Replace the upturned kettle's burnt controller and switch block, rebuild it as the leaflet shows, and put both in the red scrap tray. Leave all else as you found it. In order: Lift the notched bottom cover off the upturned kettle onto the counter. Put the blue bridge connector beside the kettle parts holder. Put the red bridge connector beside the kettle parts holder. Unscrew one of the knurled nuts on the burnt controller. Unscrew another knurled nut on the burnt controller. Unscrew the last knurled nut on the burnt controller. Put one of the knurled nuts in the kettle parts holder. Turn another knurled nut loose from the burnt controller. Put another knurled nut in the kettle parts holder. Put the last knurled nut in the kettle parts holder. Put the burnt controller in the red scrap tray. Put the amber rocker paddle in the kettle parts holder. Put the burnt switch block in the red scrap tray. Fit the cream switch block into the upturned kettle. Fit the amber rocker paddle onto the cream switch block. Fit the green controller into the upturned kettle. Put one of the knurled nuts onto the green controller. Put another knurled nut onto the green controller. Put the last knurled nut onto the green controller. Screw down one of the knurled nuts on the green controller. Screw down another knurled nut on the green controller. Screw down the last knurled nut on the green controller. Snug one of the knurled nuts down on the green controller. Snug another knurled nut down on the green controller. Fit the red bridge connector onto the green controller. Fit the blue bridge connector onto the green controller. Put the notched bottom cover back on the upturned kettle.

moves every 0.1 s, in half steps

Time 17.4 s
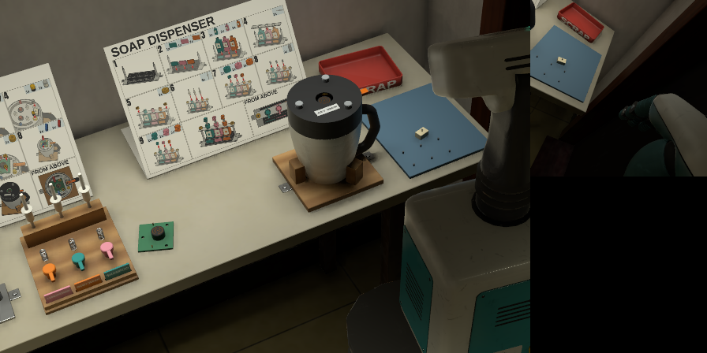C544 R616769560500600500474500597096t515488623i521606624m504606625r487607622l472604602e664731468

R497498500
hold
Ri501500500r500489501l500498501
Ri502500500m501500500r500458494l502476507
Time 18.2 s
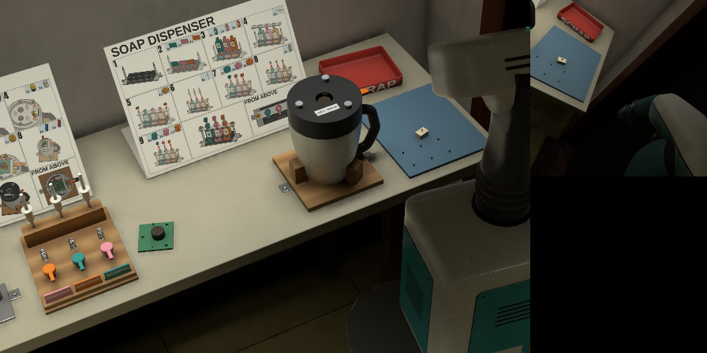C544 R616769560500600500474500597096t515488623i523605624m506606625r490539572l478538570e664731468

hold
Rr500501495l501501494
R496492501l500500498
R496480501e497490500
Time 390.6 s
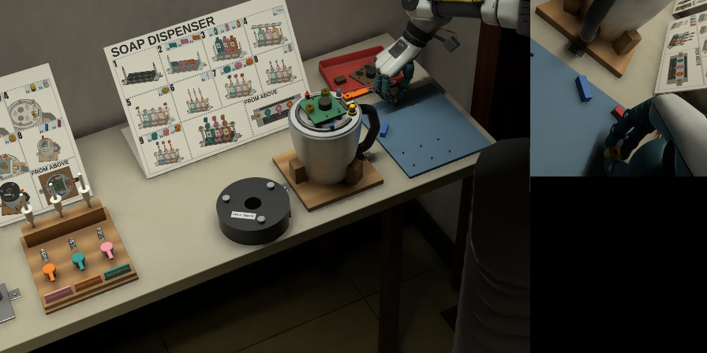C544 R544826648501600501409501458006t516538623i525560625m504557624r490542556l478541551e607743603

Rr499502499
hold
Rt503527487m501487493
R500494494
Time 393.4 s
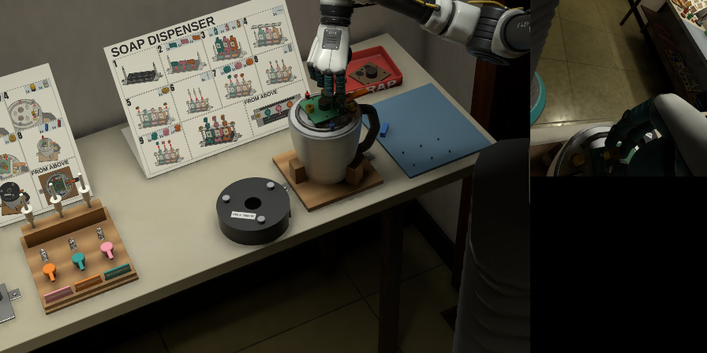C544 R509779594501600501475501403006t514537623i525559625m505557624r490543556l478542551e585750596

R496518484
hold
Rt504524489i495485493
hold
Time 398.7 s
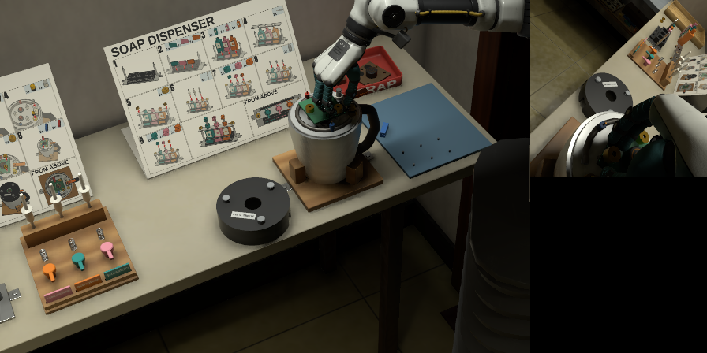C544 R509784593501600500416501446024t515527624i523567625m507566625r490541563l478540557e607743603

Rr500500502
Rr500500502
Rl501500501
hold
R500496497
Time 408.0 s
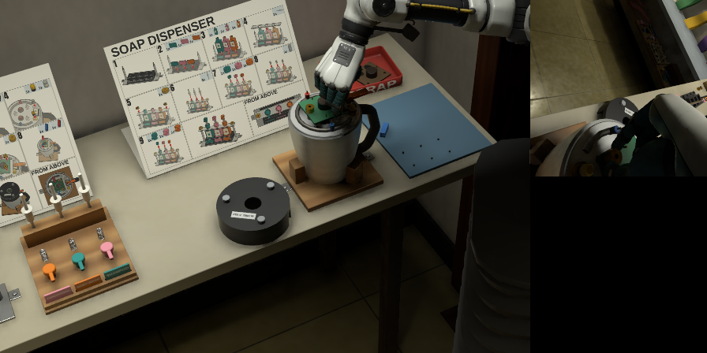C544 R510785592487599510447501415003t513534623i516561624m506543566r490541559l479540553e603746601

R496498493500592503500
R496498493500590503500t504511496m500501498
R496498496500590503500r500501499l500501499
R496498496501590501500
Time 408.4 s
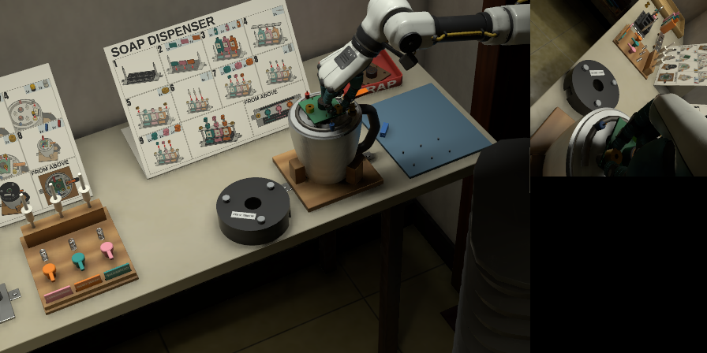C544 R509785592494599516407500462003t514534623i516561624m506544564r490542557l479541552e612747600

R494496497501590501500m500501499
R494496497501584499500t502508498i501492498
R497496497501552499500t500503499i500498499
R499496496501512499500t500499500i500501500m500499501
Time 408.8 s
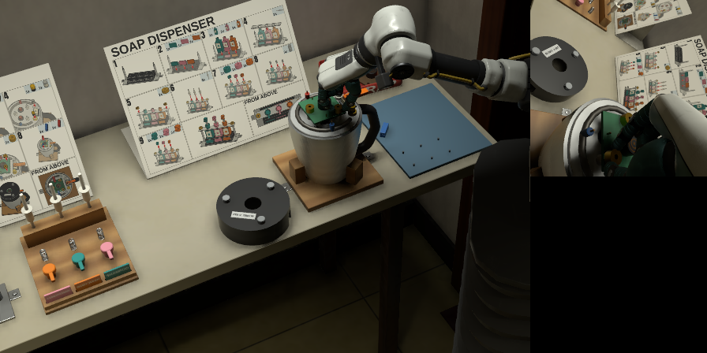C544 R509785592501599516400500506005t513533623i516561624m507545563r490542556l478541551e606768579

R500494500501466499500
R503494500501434499500t501500500i500501500
R503494500500418500500
R501496499500414500500
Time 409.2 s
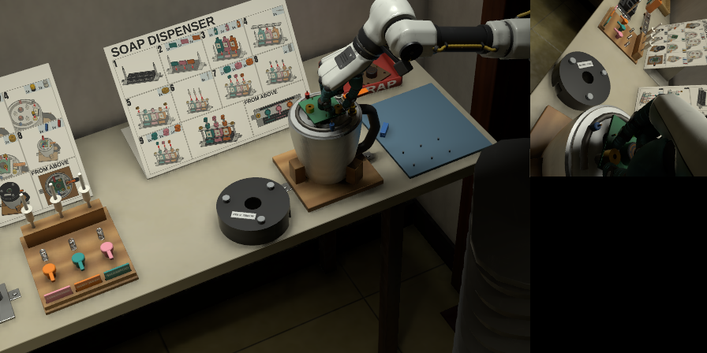C544 R509784592494598517407501463007t514532624i515563624m507544564r490542556l478541551e612753595

R501496499500414500500
R500496500500412500500
R499496501497410500500i500499500
R499496501497406500500
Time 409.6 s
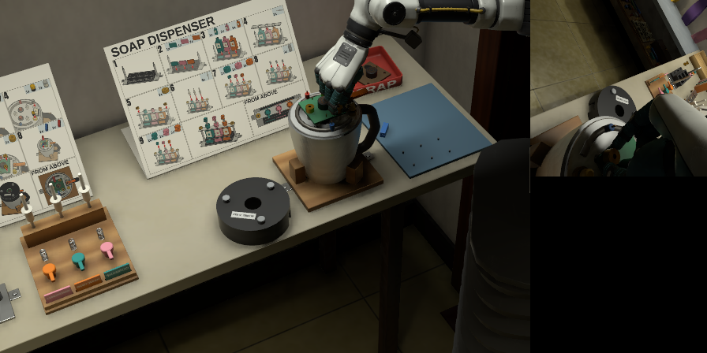C544 R510784592486598510446501416006t514532624i515563624m507544564r490542556l478541551e607743603

R500498500497402500500t501499501i500502501m500500510r500498510l501498508
R500502500500396500500t501505499i500497499m500500509r500498508l501498507
R499502499500400500500t501511497i501491497m500500504r500499504l500499503
R499500496499438499500t502514496i502487496m500500497r500500497l500500498
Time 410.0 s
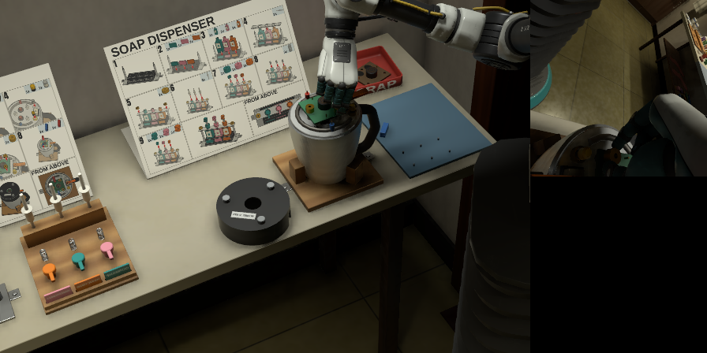C544 R509785593482598499509500400004t516534624i516562624m507544571r490540563l479539557e588753595

R500498494500490497500t501512496i502490497m500500497r500500497
R501498496501548499500m500500497r500500497l501501498
R503498494501586499500t499512496m500500497r500500497l501501498
R501498493500600500500l501501498
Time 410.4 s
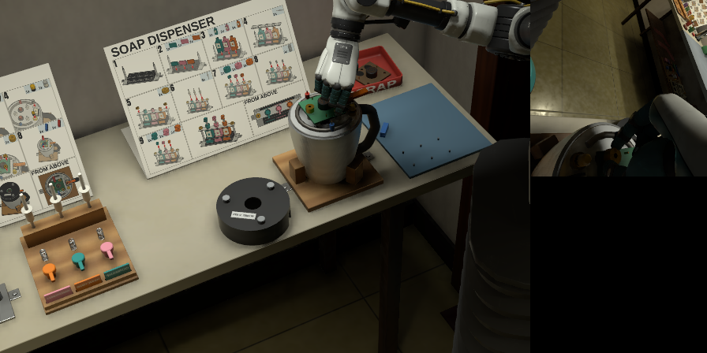C544 R509785593484599506473501404003t514534623i516561624m507544567r491540559l479540554e594750598

R499498493500598500500m500500497r500501497l500500498
R497498494500592503500
R496498493500590503500t504512497m500501498l500501498
R496498493500590503500
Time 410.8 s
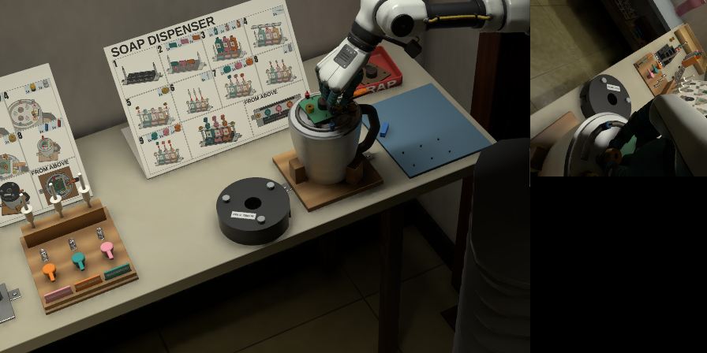C544 R509785592490599514421501439003t514534624i516561624m507544564r491541557l479541552e610742603

R494498494500590500500m500501498r499501499l500501499
R496498496500590500500
R494498497501590501500
R496498496503576500500t502507498i500495499
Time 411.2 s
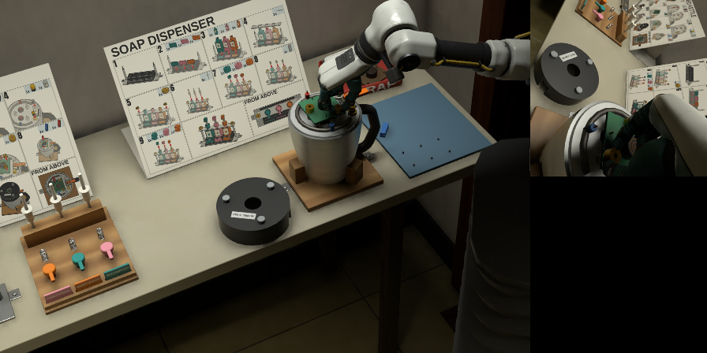C544 R509785592499599517400500496004t515534624i516561624m507545563r490542556l478541551e610761588

R496496496t500501500i500499500m500500501
R497496497501498499500t500498500i500502500
R500496500501456499500
R503496500501428499500i500501500
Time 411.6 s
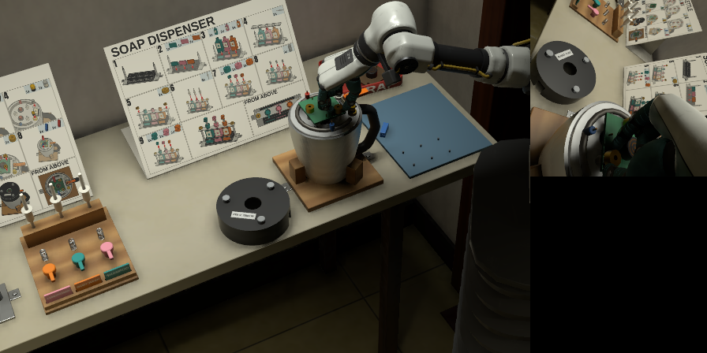C544 R509785592499598517400500493007t514531624i516563624m507545563r490542556l478541551e608763585

R503494500500418500500i500498500
R503494500499414501500i500497500
R500496500499414499500
R499498501500412500500i501496499
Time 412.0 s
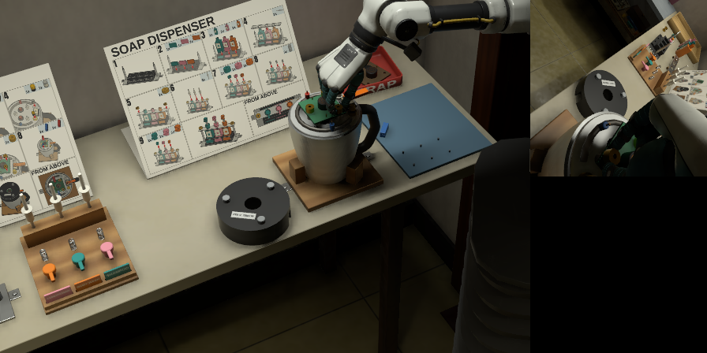C544 R510784592490598514425501434007t515532624i516562625m507545564r490542556l478541551e611742603

R499498501500408500500
R500496500499406501500t500499500i499501500m500499505r500499505l500499504
R500498500499400499500t501505499i500497500m499499510r500498509l500498508
R501502501499394499500t501511497i500492498m499499506r500499505l501499505
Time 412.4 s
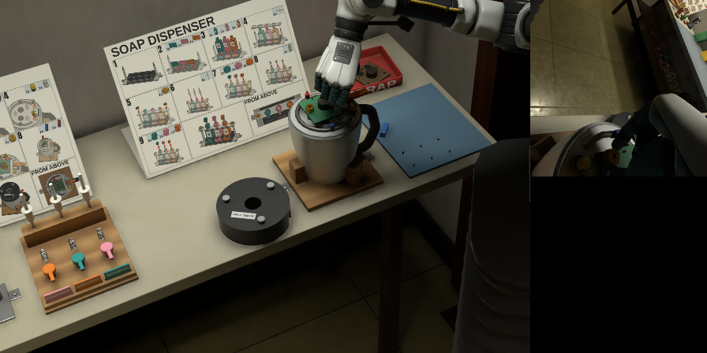C544 R509784592483598504483501401005t515532624i516562625m506543570r490540563l478539557e597749599

R499502499499410499500t502514496i502488496m500500499r500501499l501500499
Rt501512496m500500497r500500497l501501498
R500500494501510499500t500513496i502489496m500500497r500500497l500500498
R503500494501564499500t498513496i501490497m500500497r500501497l500500498
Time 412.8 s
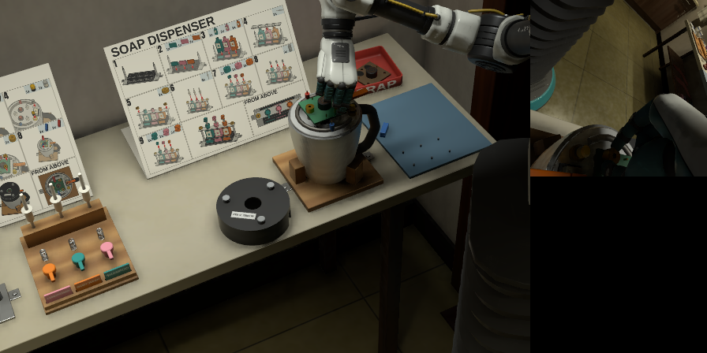C544 R509785592482598500503500400003t517534624i516560624m506544568r490541560l479540555e585753594

R503498494501594499500r500501497
R500498494500600500500m500500497l500501498
R497500494500596500500t502512496m500501497r500501498l500501498
R496500493500594500500
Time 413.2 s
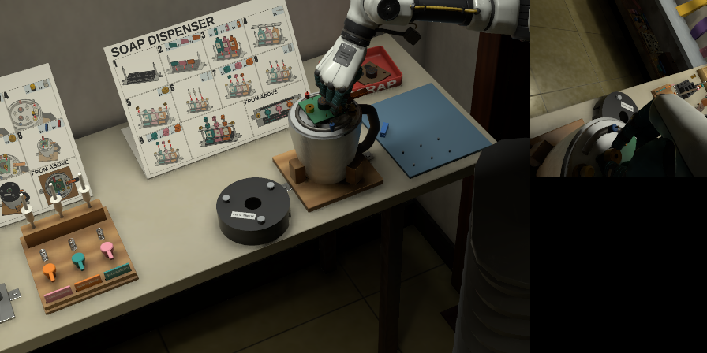C544 R510785592487599511440501420003t514534623i516561625m506544564r490542557l478541552e605745602

R496500493499594501500
R496498493500592503500
R494498494501590501500
R494498494501592501500
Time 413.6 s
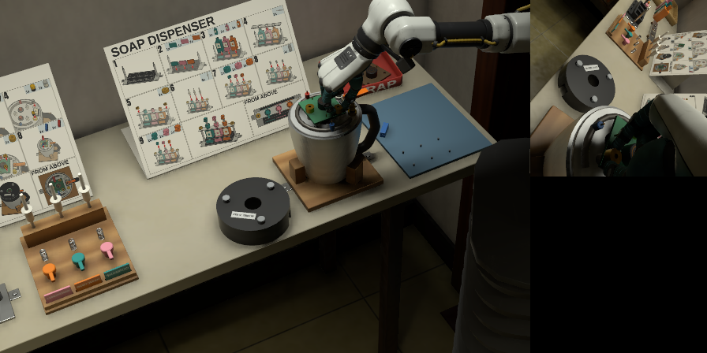C544 R509785592495599516407501463004t514534623i516561625m506545563r490542557l478541551e612750597

R494498497501590501500t502511497r500501499l500501499
R496498496501566501500t501506499i501495499
R497496497t499500500i500501500r500499500l500500501
R499496499500506500500t500498500i500502500r500499501l500499501
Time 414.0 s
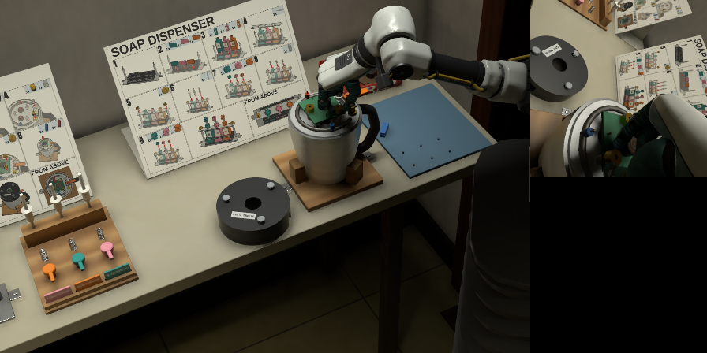C544 R509785592502599517400501506006t514532624i516562625m506545563r490542556l478542551e605768579

hold
hold
hold
hold
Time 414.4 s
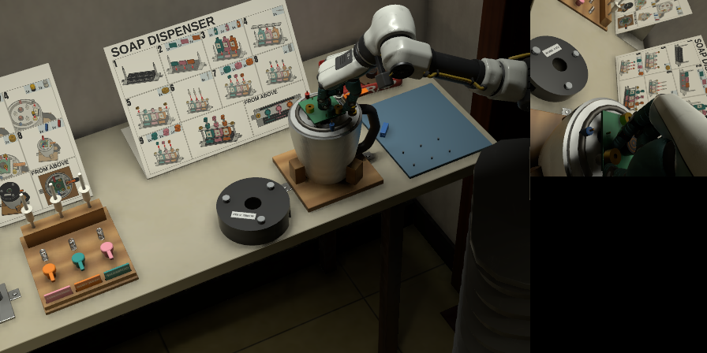C544 R509785592501599517400500506008t514531624i516563625m506545563r490542557l478541552e606768579

hold
hold
Ri500499500
R497498497
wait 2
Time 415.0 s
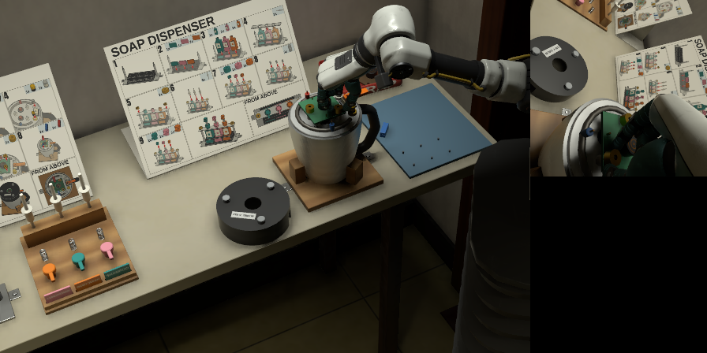C544 R509785592501599517400500506008t514531624i516562625m506545563r490542557l478541552e605768579

R499498499501494499500t501501500
R500496497503466500500
R501496499501434501500t501502499
R503494500500416500500t500502499
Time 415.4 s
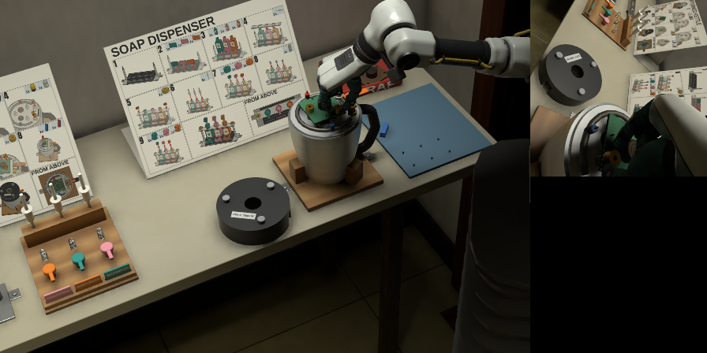C544 R509785592497598518403501476007t515532624i516562625m506545563r490542557l478541552e610760589

R503494500497412500500
R500496497497412500500
R499496499497412500500
R499496499499410501500
